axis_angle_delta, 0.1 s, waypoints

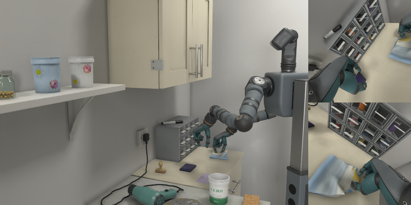R 410 191 16, -9 11 -99, 68 73 2, 10, tips 15 29 124, 16 64 125, 6 43 74, -10 40 66, -22 39 60. L 245 388 123, -9 -1 -100, -90 -42 9, 22, tips 16 -21 125, 15 -72 125, 7 -43 74, -10 -40 66, -22 -39 60. Camera -1285 1165 621, 94 -30 -15, -31 -95 -1

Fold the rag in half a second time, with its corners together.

right position: 0.0 -0.1 -0.3; rotation: -0.89 -0.45 -0.06 0.5; gripper: 0.7; thumb: -0.1 -0.1 0.0; index: 0.1 -0.9 0.0; middle: 0.0 0.0 0.0; ring: 0.0 0.0 0.0; little: 0.0 0.0 -0.1
left position: 0.1 0.0 0.0; gripper: 2.2; thumb: 0.0 0.0 0.0; index: -0.1 -0.1 -0.1; middle: 0.0 0.0 -0.1; ring: 0.0 0.0 -0.1; little: 0.0 0.0 0.0
